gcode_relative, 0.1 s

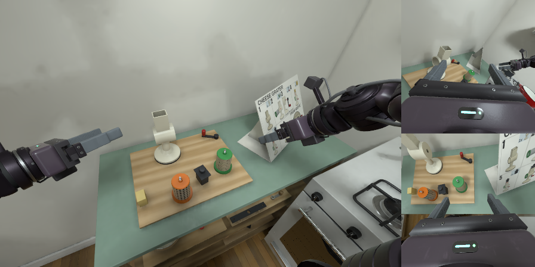R 399 -344 284, 60 16 -79, 16 -98 -7, 92. L 460 98 357, 58 -80 -15, -69 -58 42, 102. Base. Camera 134 -27 599, 71 -23 -66, -30 -95 0

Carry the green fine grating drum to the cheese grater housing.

T1 G91 G1 X9.4 Y9.2 Z-15.7 A-0.4 B0.8 C-1.3 S92.0
T2 G91 G1 X2.1 Y1.0 Z-11.1 A-3.5 B6.1 C2.1 S102.0
